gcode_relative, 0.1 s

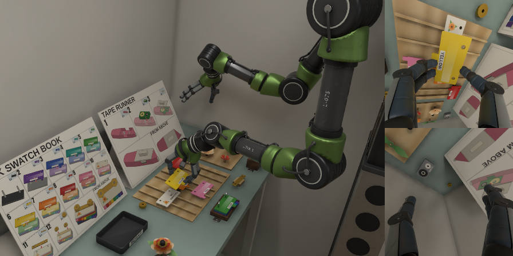R 616 -268 1032, 43 -4 -90, 53 82 22, 126, tips 0 -75 146, 12 74 147, -12 74 147. L 481 120 912, 25 -6 -97, 96 18 23, 42, tips 0 29 145, 12 -29 146, -12 -31 147. Base. Camera -7 1119 1675, 37 -81 -46, -88 -46 9

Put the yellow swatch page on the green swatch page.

T2 G91 G1 X-22.5 Y-5.7 Z-0.6 A0.0 B0.8 C0.0 S27.2
